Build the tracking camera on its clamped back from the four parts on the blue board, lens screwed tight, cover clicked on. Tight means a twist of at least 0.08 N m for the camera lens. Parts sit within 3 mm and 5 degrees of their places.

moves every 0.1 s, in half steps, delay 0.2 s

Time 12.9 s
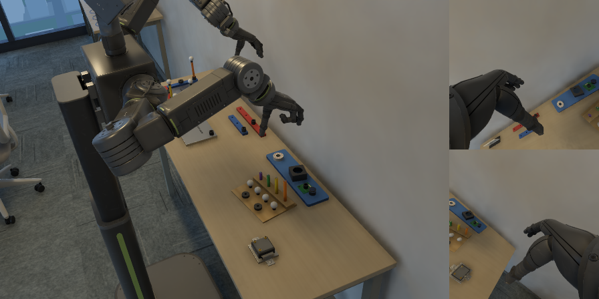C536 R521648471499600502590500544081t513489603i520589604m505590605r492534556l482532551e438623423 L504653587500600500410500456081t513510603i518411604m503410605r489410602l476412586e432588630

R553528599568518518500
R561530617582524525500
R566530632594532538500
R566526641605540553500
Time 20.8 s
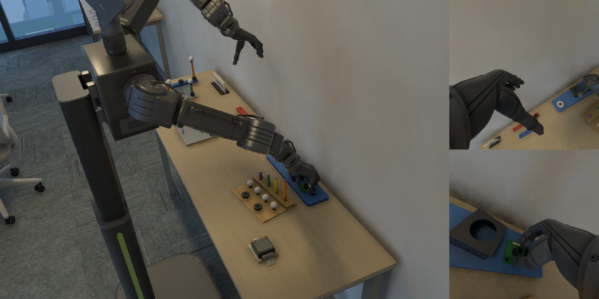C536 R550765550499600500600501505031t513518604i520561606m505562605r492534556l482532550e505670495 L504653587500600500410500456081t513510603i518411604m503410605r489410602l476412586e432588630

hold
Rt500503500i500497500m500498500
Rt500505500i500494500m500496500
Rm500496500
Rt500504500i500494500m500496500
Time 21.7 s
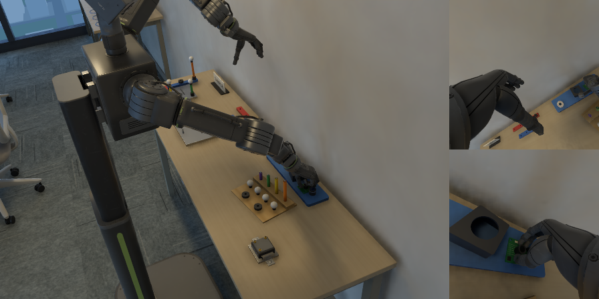C536 R549766550500600500600500505017t513524604i520552606m505556605r492534556l482532550e505671496 L504653587500600500410500456081t513510603i518411604m503410605r489410602l476412586e432588630

Ri500499499m500496500
Rm500496500
Rm500496500
Rm500495500
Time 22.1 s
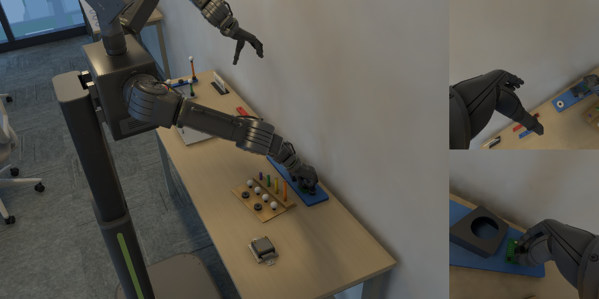C536 R550766550500600500600500505015t513523605i520551605m505551605r492534556l482532550e505671496 L504653587500600500410500456081t513510603i518411604m503410605r489410602l476412586e432588630

Rt500504499m500499499
Rt500510498i499496499m500498499r500500498l500501498
Ri499497499l501500498
R498494500t500509498i499496499m500497499r500500497
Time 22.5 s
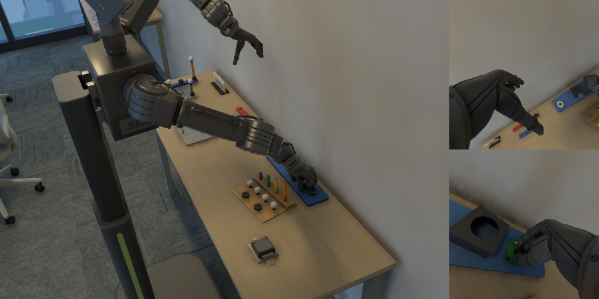C536 R549766550500600500600500505014t513523605i520550605m505549605r492534556l482532550e505671496 L504653587500600500410500456081t513510603i518411604m503410605r489410602l476412586e432588630

R498488500t500509498m500496498l501500498
R498478500t501511497i499494498m499495497r500500498e508482500
R498468501500498500500r500500498l500500498
R498458500500492500500t501511497i499493498m499494498r500500498l500500498
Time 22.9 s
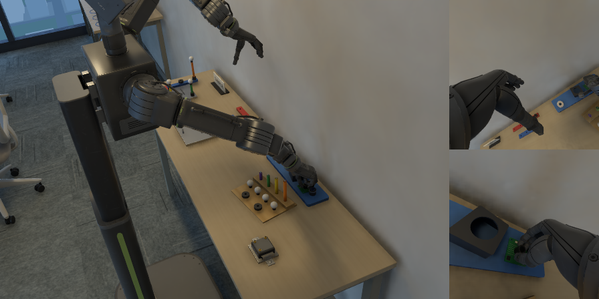C536 R550765550500600500600500505012t513526604i520550605m506549605r492534553l483533548e505671495 L504653587500600500410500456081t513510603i518411604m503410605r489410602l476412586e432588630

R498450500500482500500r500500498
R498444500500470500500
R498438500500460500500t500512497r500500498l500501498
R498436500500454500500
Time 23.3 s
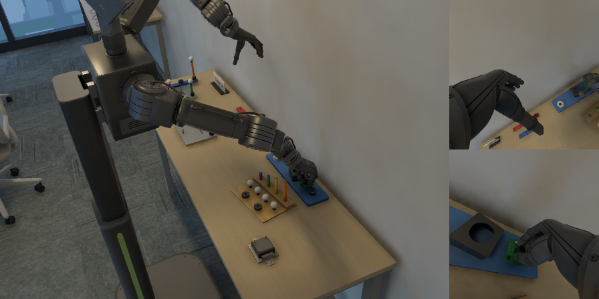C536 R550759550500600500600500509011t513526604i520549605m505549605r492534551l482533546e507666493 L504653587500600500410500456081t513510603i518411604m503410605r489410602l476412586e432588630

R498434501500452500500t501514496m500494497r500500498e510444465
R498436501500450500500t501515495i499492497m500493496r500501498l500501499e509442471
R496436501500450500500t501513496i499493498m500494497l500501499
R495436497500450500500t501512496e500448463
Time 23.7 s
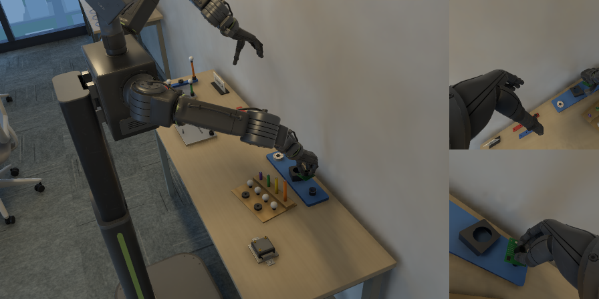C536 R550748550500600500593500537011t513526605i520549605m505548605r492534549l482534544e509655484 L504653586500600500410500456081t513510603i518411604m503410605r489410602l476412586e432588630

R492438492500450500500t501514495i498493497r500501499e495458458
R486444482500450500500t501515495i498492497m500493497e491468451
R478452472500450500500t501516495i498491497e488470448
R470466460500450500500r499501499e487472452
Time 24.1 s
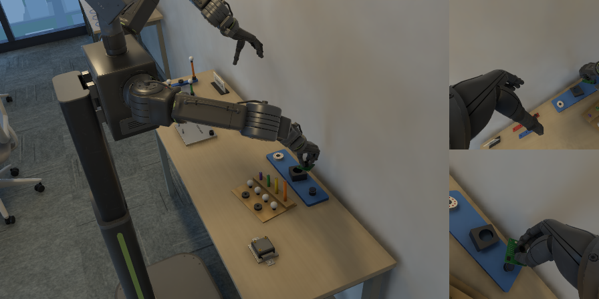C536 R549737549500600500578500563010t513526604i520549605m505548605r492535547l482535543e508647477 L504653587500600500410500456081t513510603i518411604m503410605r489410602l476412586e432588630

R463480454500450502500e484470453
R460492452500450502500e486470462
R460498450500450502500e485480466
R462500450500452500500e478504454
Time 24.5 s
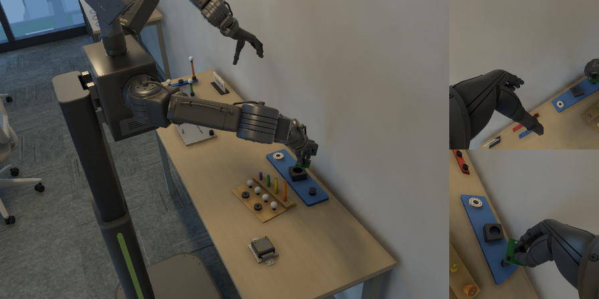C536 R545732543500600500559500581010t512526604i520549606m505548605r491536547l482535543e506644469 L504653586500600500410500456081t513510603i518411604m503410605r489410602l476412586e432588630

R463498448500452500500
R460498450500450500500
R458496449502448500500
R458496449502448500500
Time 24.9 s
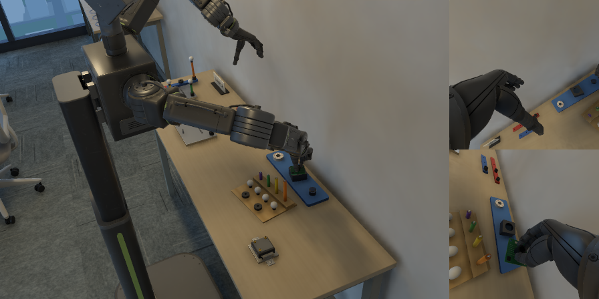C536 R539732533500600499531501595010t512526604i520549606m505548605r491536547l482535543e501644459 L504653587500600500410500456081t513510603i518411604m503410605r489410602l476412586e432588630

R458498449500448500500
R460498450500448500500
R460498450500448500500
R460498450500448502500
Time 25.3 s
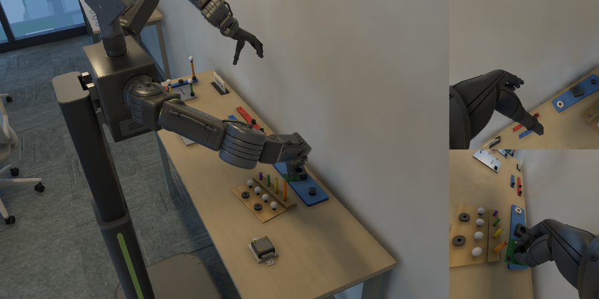C536 R532732524501600500501500600010t512526604i520549606m505548605r491536547l482535543e495648451 L504653586500600500410500456081t513510603i518411604m503410605r489410602l476412586e432588630

R460500450500450502500e489496487
R462500450500450500500
R463500448500450500500
R460498450498450500500
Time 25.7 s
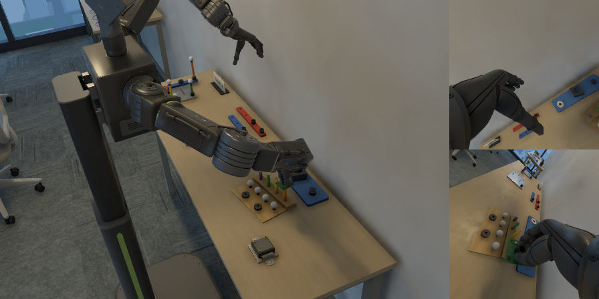C536 R527732517500600500475500597010t512526604i520549606m505548605r491536547l482535543e492649448 L504653587500600500410500456081t513510603i518411604m503410605r489410602l476412586e432588630

R462498450498450500500
R462498450498450500500
R462498450500450500500
R460498450500450502500
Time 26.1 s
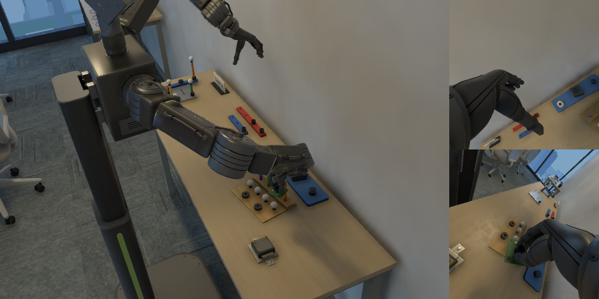C536 R520732508501600500448500585010t512526604i520549606m505548605r491536547l482535543e490648446 L504653587500600500410500456081t513510603i518411604m503410605r489410602l476412586e432588630

R461498448498450501500
R461498448498450500500e494492492
R462500450498450500500e494490492
R462502450500450500500
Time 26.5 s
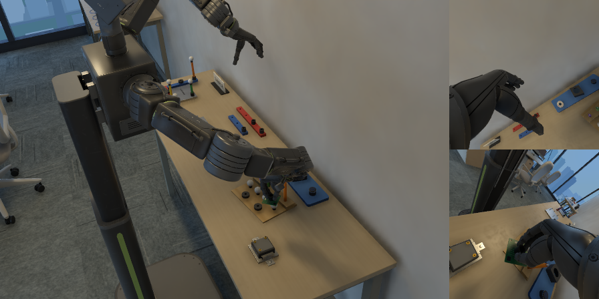C536 R514732499500600500425500566010t512526604i520549606m505548605r491536547l482535543e488648443 L504653586500600500410500456081t513510603i518411604m503410605r489410602l476412586e432588630

R462506452500450502500
R465516455498450501500
R469528458498450500500
R475538467498450500500i498490496
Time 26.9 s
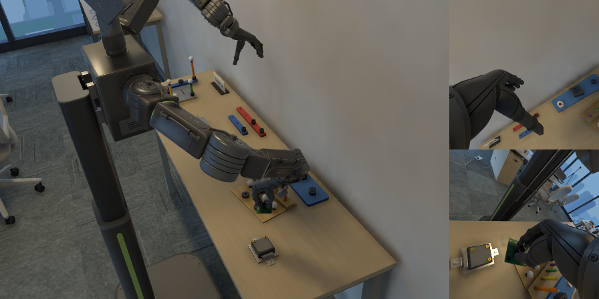C536 R508732490501600501409500541010t512526604i520549606m505548605r491536547l482535543e486647442 L504653587500600500410500456081t513510603i518411604m503410605r489410602l476412586e432588630

R481542477500452500500t501513496i498491496m500494497
R487540487500460500500t502515495m500493497
R490536491500468500500t502516495
R491526494t501511497i499493498m500495498
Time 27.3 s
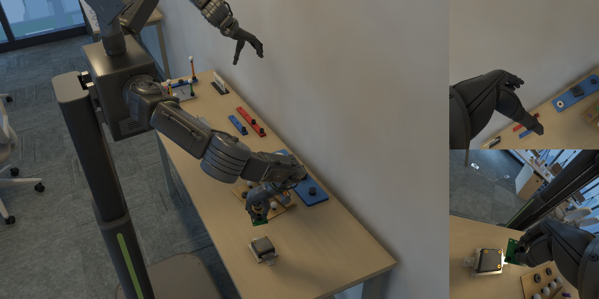C536 R504738484501600500401501513010t512526604i520549605m505548605r491536547l482535543e487648443 L504653586500600500410500456081t513510603i518411604m503410605r489410602l476412586e432588630

R493518496498490500500
R494510499
Ri499493497
hold
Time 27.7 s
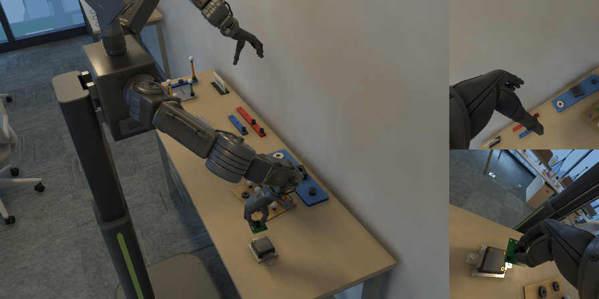C536 R503744483500600500400500499011t512526605i520549605m505548605r491536547l482535543e489650445 L504653587500600500410500456081t513510603i518411604m503410605r489410602l476412586e432588630

hold
Rl501499501
hold
hold
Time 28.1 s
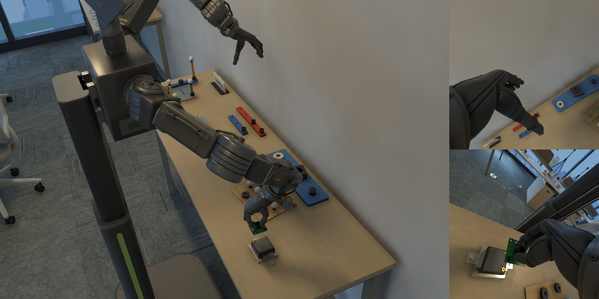C536 R503744482500600500400500498011t512525605i520549605m505548605r491536547l482535543e490651446 L504653587500600500410500456081t513510603i518411604m503410605r489410602l476412586e432588630

Rl501499501
hold
Rl501499501
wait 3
R503516497
R506534491500498500500
R511550488500496502500e520522529
R513554487500494502500e524524536
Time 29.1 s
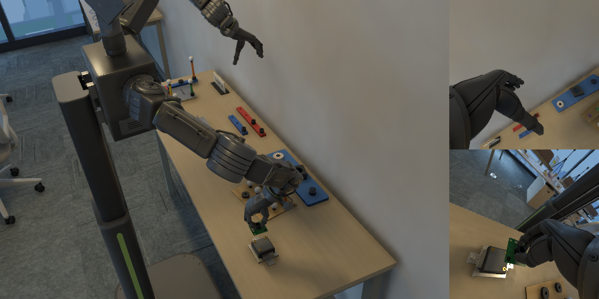C536 R503746482500600500400500498011t512525605i520549605m505548605r491536547l483533544e490651446 L504653587500600500410500456081t513510603i518411604m503410605r489410602l476412586e432588630

R511548488
R508536492498496500500
R503520495
hold
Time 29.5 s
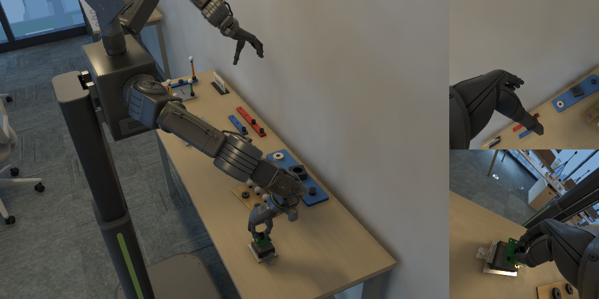C536 R505755480499600500400499495011t512525605i520549605m505548605r491536547l483533544e494655451 L504653587500600500410500456081t513510603i518411604m503410605r489410602l476412586e432588630

hold
hold
hold
R498500501
R498502501
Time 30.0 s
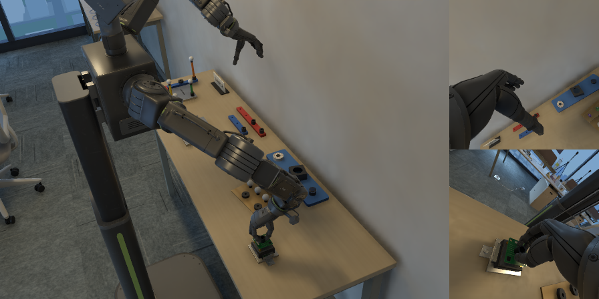C536 R506757479499600499400499495011t512525605i520549605m505548605r491536547l483533544e494657453 L504653586500600500410500456081t513510603i518411604m503410605r489410602l476412586e432588630

R498504501
hold
R498502501
R498502501
R498504501
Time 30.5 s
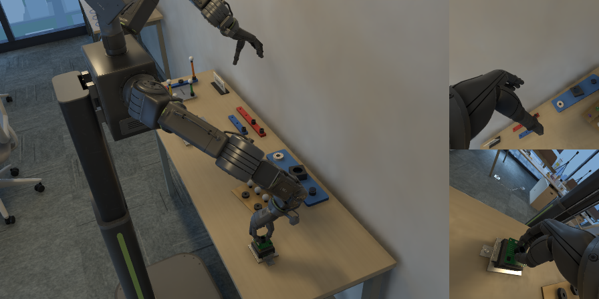C536 R506757479499600499400499495011t512525605i520549605m505548605r491536547l483533544e495657453 L504653587500600500410500456081t513510603i518411604m503410605r489410602l476412586e432588630

hold
R498502501
R498502501
R498504500
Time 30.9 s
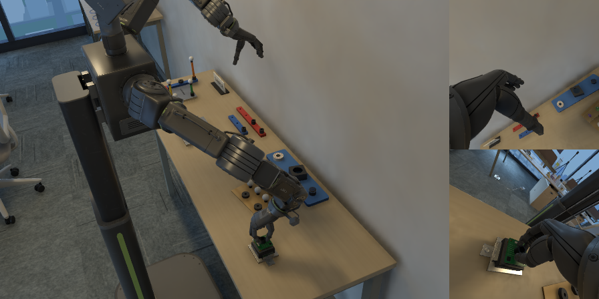C536 R506758479499600499400499495011t512525605i520549605m505548605r491536547l483533544e495658454 L504653587500600500410500456081t513510603i518411604m503410605r489410602l476412586e432588630

R498504500
R498504500
R498504501
R498504501
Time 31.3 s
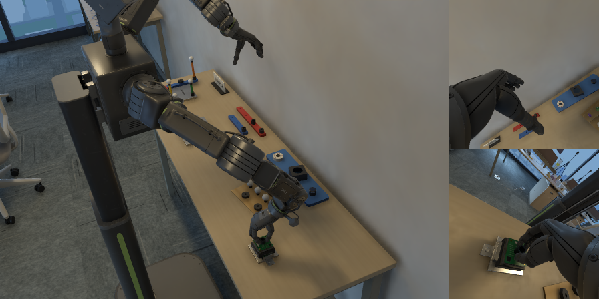C536 R506759479499600499400499495011t512525605i520549605m505548605r491536547l483533544e495658454 L504653587500600500410500456081t513510603i518411604m503410605r489410602l476412586e432588630

hold
hold
hold
Rt500506499i499497499m500497499l500499501
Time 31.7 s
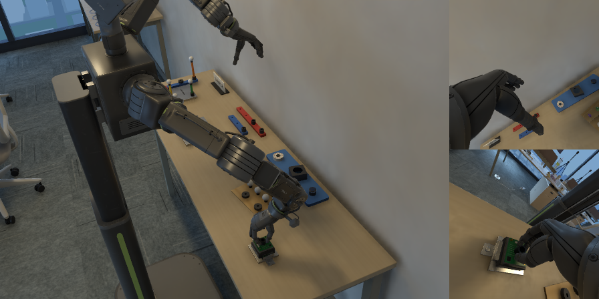C536 R506760480499600499400499495011t512525605i520549605m505548605r491536547l483533544e495659455 L504653587500600500410500456081t513510603i518411604m503410605r489410602l476412586e432588630

R498498500t500501500i500499500m500499500l500500501
Rt500499500i500501500m500501500l500501500
R498494500t500499500i500502500m500502500l500501500
R498484501t500498500i500502500m500502500
R498470501500502498500t500497500i500503500m500503500
R498452501500508498500t500492500i500509500m500510500r500499503l501500501
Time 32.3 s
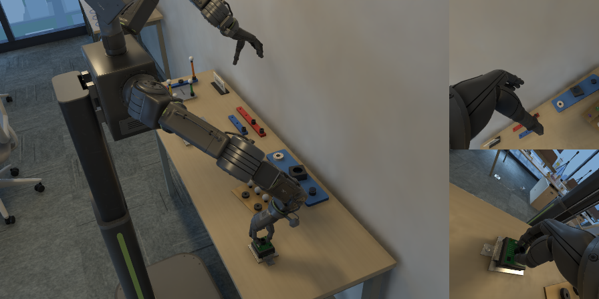C536 R506759479499600499400499495015t512523605i520551605m505551605r491536547l482533545e495658454 L504653587500600500410500456081t513510603i518411604m503410605r489410602l476412586e432588630

R496436501500516500500t501488500i500514500m500515500
R496418501500530500500t501484500i500518500m500518500r500498506l501499504
R497406503500540500500i500515500m500515500r500500504
R503408523500546500500r500500502l500500503
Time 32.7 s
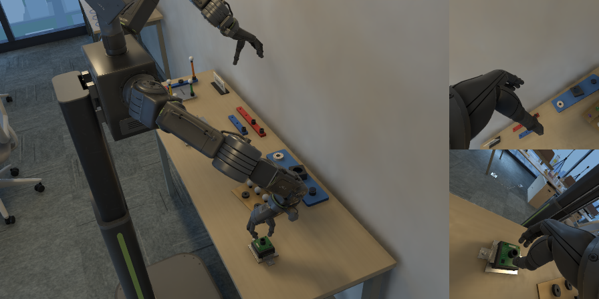C536 R506751480500600499400500501034t512515605i520561605m505562606r491535549l482533545e493655450 L504653587500600500410500456081t513510603i518411604m503410605r489410602l476412586e432588630

R506420545500548500500r500500502l500501502
R512446573500548502500l500500501
R516472592501548502500l500500501e520496519
R519490605502548500500r500500502e532502532
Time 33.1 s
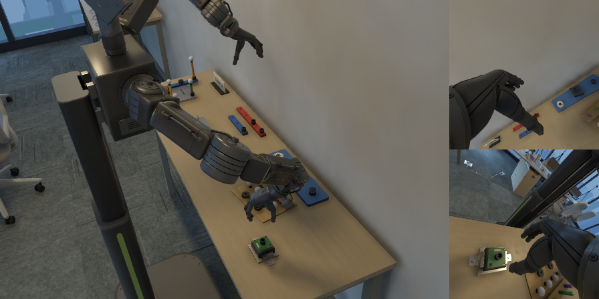C536 R507737484500600499404501527056t513505605i520573605m505573606r491534553l482533549e487648443 L504653586500600500410500456081t513510603i518411604m503410605r489410602l476412586e432588630

R518496607500550500500
R518498607500550500500
R516498606500550500500
R516498608502548499500
